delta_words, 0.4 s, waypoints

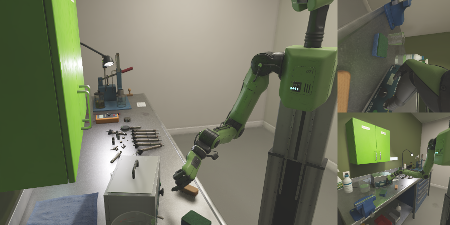R 30 595 868, -71 69 13, -8 10 -99, 43, tips 15 4 125, 15 80 125, 6 44 75, -10 40 66. Camera 701, 0 33 94, 100 -1 0

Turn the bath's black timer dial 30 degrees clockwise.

R left 32 down 33 away 2 tipaway 5 ccw 4 tipleft 4 close 15t500511499i500493500m500499500r500500500
